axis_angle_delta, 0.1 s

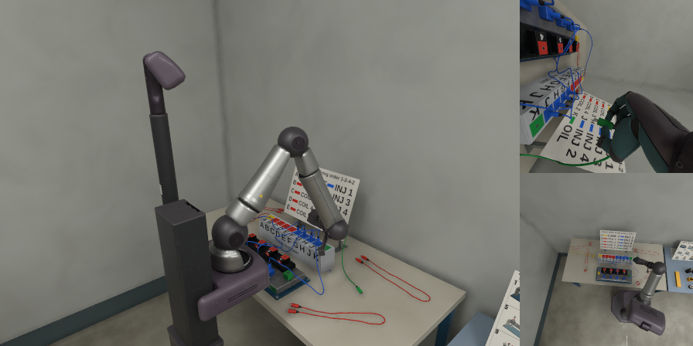R 529 37 263, 81 38 -45, -31 92 23, 2, tips 18 34 106, 18 57 108, 7 45 63, -10 43 56, -22 42 51. Base. Camera -394 -783 903, 57 76 -32, 79 -61 -4

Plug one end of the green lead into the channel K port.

position: 0.6 1.3 -3.2; rotation: -0.63 -0.50 0.59 7.1; gripper: 0.0; thumb: 0.0 0.8 -0.4; index: 0.1 -0.8 -0.4; middle: 0.0 0.0 0.0; ring: 0.0 0.0 0.0; little: 0.0 0.0 0.0
base: 0.0 0.0 0.0
